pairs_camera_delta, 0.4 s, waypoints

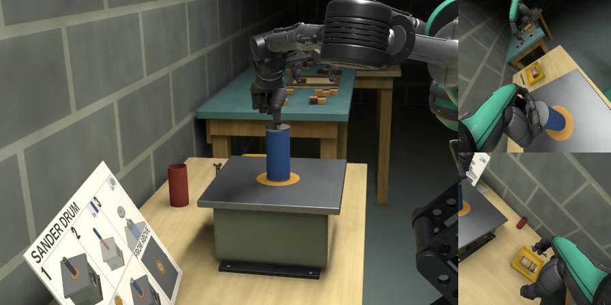R 236 -207 1613, 4 95 30, -100 2 8, 76, tips 15 1 125, 24 92 126, 6 92 125, -10 40 66, -22 39 59. L 106 -61 1323, 4 96 29, -3 29 -96, 2, tips 19 -35 106, 20 -58 107, 6 -45 63, -10 -43 56, -22 -42 51. Base. Camera 633, -4 -95 -30

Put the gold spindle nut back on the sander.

R: position x=+0 y=+0 z=+0 rotation rx=+0.1 ry=+0.0 rz=-0.1 grip=+1 thumb thumb_x=+0 thumb_y=-1 thumb_z=+0 index index_x=+0 index_y=+0 index_z=+0 middle middle_x=+0 middle_y=+0 middle_z=+0 ring ring_x=+0 ring_y=+0 ring_z=-1 little little_x=+1 little_y=+0 little_z=-1 | L: position x=+2 y=+4 z=+1 rotation rx=+1.8 ry=+47.9 rz=+14.6 grip=-2 thumb thumb_x=+0 thumb_y=-8 thumb_z=-4 index index_x=+1 index_y=+10 index_z=-5 middle middle_x=+0 middle_y=+0 middle_z=+0 ring ring_x=+0 ring_y=+0 ring_z=+0 little little_x=+0 little_y=+0 little_z=+0 | base forward=+0 left=+0 turn_left=+0.0
